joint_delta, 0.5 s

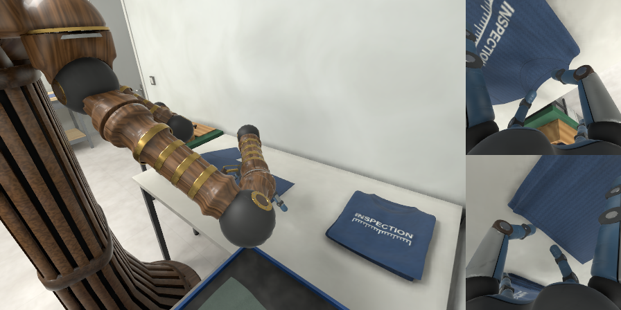R joints 70 59 -108 122 51 -89 46, 530 -253 87, 8 2 -100, 98 18 8, 50, tips 0 -35 179, 144 0 160, 0 35 179, -143 0 160. L joints -55 62 119 134 -45 -90 -76, 413 361 87, 8 1 -100, -98 -19 -8, 51, tips 0 35 179, 146 0 157, 0 -35 179, -146 0 157. Torso joints 441. Base. Camera 58 -861 694, 47 75 -47, 82 -57 -8

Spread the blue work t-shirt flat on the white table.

R376504584352554500458499t500500500i503500498m500500500r496500496 L567507408367406523582499t500500500i500500500m500499500r500500500
